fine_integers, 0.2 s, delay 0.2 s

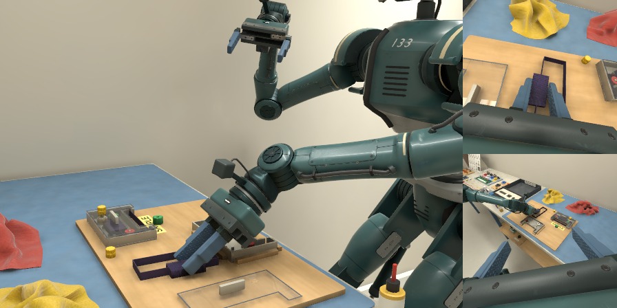R 399 -106 338, 46 75 -47, 88 -45 15, 110. L 622 313 28, 76 16 -63, 21 -98 1, 29. Base. Camera 713 972 350, -23 -95 -23, -97 23 1
39915,-10600,33757,-19710,-13408,-13041,11000,62222,31339,2797,-27503,-2919,-13039,2878,0,0,0

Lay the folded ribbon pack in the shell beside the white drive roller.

39914,-10597,33770,-19712,-13407,-13043,11000,62214,31342,4009,-27477,-2752,-13067,2664,1,1,0
